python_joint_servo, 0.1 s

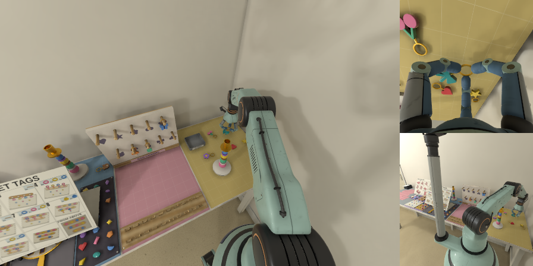R joints 26 66 51 3 57 80, 602 -298 843, 1 -1 -100, -30 -95 0, 21, tips 0 -19 132, 16 9 132, -16 8 132. Torso joints 310. Base. Head -25 47. Camera 42 176 1562, 62 -29 -73, -42 -91 0
arm.servo_j([0.448, 1.154, 0.894, 0.044, 0.998, 1.405])
arm.gripper.move(0.021)
arm.move_thumb(0.000, -0.019, 0.132)
arm.move_index(0.016, 0.009, 0.132)
arm.move_middle(-0.016, 0.008, 0.132)
torso.move(0.310)
base.move(0.000, 0.000, 0.000)
head.move(-0.436, 0.821)

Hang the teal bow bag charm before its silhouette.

arm.servo_j([0.430, 1.014, 1.153, 0.059, 0.779, 1.358])
arm.gripper.move(0.006)
arm.move_thumb(0.000, -0.017, 0.131)
arm.move_index(0.012, 0.007, 0.130)
arm.move_middle(-0.012, 0.007, 0.130)
